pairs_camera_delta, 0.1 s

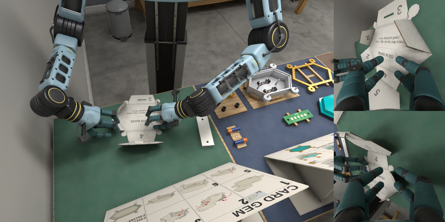R -189 59 683, 55 39 74, -81 44 38, 25, tips 19 -20 131, 19 21 131, -19 18 131, -19 -20 131. L -53 36 731, -72 28 63, 69 33 64, 24, tips 18 21 131, 19 -20 131, -19 -20 131, -19 20 131. Base. Camera 654, 2 -57 -82

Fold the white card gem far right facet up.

R: position x=-14 y=+16 z=+7 rotation rx=+0.0 ry=+0.5 rz=+0.8 grip=+1 thumb thumb_x=+0 thumb_y=+0 thumb_z=-1 index index_x=+0 index_y=+0 index_z=+0 middle middle_x=+0 middle_y=+2 middle_z=+0 ring ring_x=+0 ring_y=+0 ring_z=+0 | L: position x=+0 y=+4 z=+5 rotation rx=+0.0 ry=+0.0 rz=-0.1 grip=+6 thumb thumb_x=+0 thumb_y=+5 thumb_z=+1 index index_x=+0 index_y=+0 index_z=+0 middle middle_x=+0 middle_y=+0 middle_z=+0 ring ring_x=+0 ring_y=+20 ring_z=+3 | base forward=+0 left=+0 turn_left=+0.0
